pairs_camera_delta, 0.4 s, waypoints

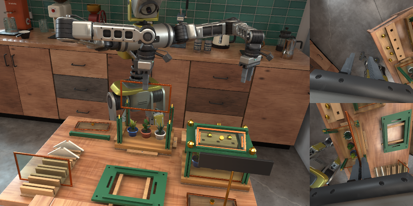R -37 -67 1034, -5 89 46, -13 45 -88, 4. L 453 -118 1270, -5 89 46, -78 26 -57, 36. Base. Camera 735, 5 -89 -46

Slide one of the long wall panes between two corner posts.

R: position x=-7 y=+115 z=+58 rotation rx=-0.7 ry=+0.6 rz=-0.1 grip=-4 | L: position x=+0 y=+0 z=+0 | base forward=+0 left=+0 turn_left=+0.0
